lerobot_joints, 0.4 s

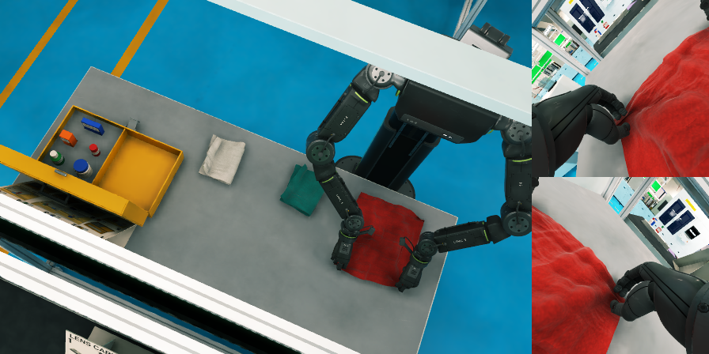R joints 46 21 -103 71 -2 -44 96, 494 -62 12, 8 1 -100, 98 17 8, 14, tips 13 29 102, 19 54 104, 5 55 104, -8 34 54, -18 33 49. L joints 37 35 -91 80 -7 -46 97, 473 161 11, 8 0 -100, -100 -1 -8, 12, tips 13 -29 102, 20 -53 104, 5 -55 104, -8 -34 54, -18 -33 49. Torso joints 917. Base. Camera 1040 -245 1894, -36 -10 -93, -41 91 6
{"right_j1.pos": 46.0, "right_j2.pos": 20.6, "right_j3.pos": -102.8, "right_j4.pos": 70.8, "right_j5.pos": -1.6, "right_j6.pos": -43.6, "right_j7.pos": 95.8, "right_grip.pos": 17, "right_thumb_x.pos": 13.0, "right_thumb_y.pos": 28.6, "right_thumb_z.pos": 102.2, "right_index_x.pos": 19.4, "right_index_y.pos": 54.3, "right_index_z.pos": 104.0, "right_middle_x.pos": 5.3, "right_middle_y.pos": 55.1, "right_middle_z.pos": 103.8, "right_ring_x.pos": -8.5, "right_ring_y.pos": 33.5, "right_ring_z.pos": 54.1, "right_little_x.pos": -18.0, "right_little_y.pos": 32.6, "right_little_z.pos": 48.8, "left_j1.pos": 37.2, "left_j2.pos": 34.6, "left_j3.pos": -91.3, "left_j4.pos": 80.3, "left_j5.pos": -7.2, "left_j6.pos": -46.3, "left_j7.pos": 96.6, "left_grip.pos": 15, "left_thumb_x.pos": 12.9, "left_thumb_y.pos": -29.4, "left_thumb_z.pos": 101.6, "left_index_x.pos": 19.6, "left_index_y.pos": -53.2, "left_index_z.pos": 103.8, "left_middle_x.pos": 5.1, "left_middle_y.pos": -54.8, "left_middle_z.pos": 103.6, "left_ring_x.pos": -8.3, "left_ring_y.pos": -33.8, "left_ring_z.pos": 54.0, "left_little_x.pos": -18.0, "left_little_y.pos": -32.7, "left_little_z.pos": 48.9, "t1.pos": 916.5, "forward.pos": 0.0, "left.pos": 0.0, "turn_left.pos": 0.0}

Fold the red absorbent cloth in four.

{"right_j1.pos": 45.6, "right_j2.pos": 20.6, "right_j3.pos": -102.7, "right_j4.pos": 70.6, "right_j5.pos": -2.6, "right_j6.pos": -43.5, "right_j7.pos": 96.4, "right_grip.pos": 0, "right_thumb_x.pos": 14.7, "right_thumb_y.pos": 42.5, "right_thumb_z.pos": 98.4, "right_index_x.pos": 19.0, "right_index_y.pos": 45.2, "right_index_z.pos": 102.5, "right_middle_x.pos": 5.3, "right_middle_y.pos": 46.7, "right_middle_z.pos": 101.9, "right_ring_x.pos": -8.4, "right_ring_y.pos": 33.5, "right_ring_z.pos": 50.8, "right_little_x.pos": -17.4, "right_little_y.pos": 32.8, "right_little_z.pos": 45.9, "left_j1.pos": 36.8, "left_j2.pos": 34.4, "left_j3.pos": -91.2, "left_j4.pos": 79.9, "left_j5.pos": -8.3, "left_j6.pos": -46.2, "left_j7.pos": 97.3, "left_grip.pos": 0, "left_thumb_x.pos": 14.7, "left_thumb_y.pos": -42.0, "left_thumb_z.pos": 98.2, "left_index_x.pos": 18.2, "left_index_y.pos": -45.4, "left_index_z.pos": 102.0, "left_middle_x.pos": 5.2, "left_middle_y.pos": -47.6, "left_middle_z.pos": 101.7, "left_ring_x.pos": -8.3, "left_ring_y.pos": -33.8, "left_ring_z.pos": 50.7, "left_little_x.pos": -16.6, "left_little_y.pos": -32.7, "left_little_z.pos": 46.5, "t1.pos": 916.5, "forward.pos": 0.1, "left.pos": 0.1, "turn_left.pos": 0.0}
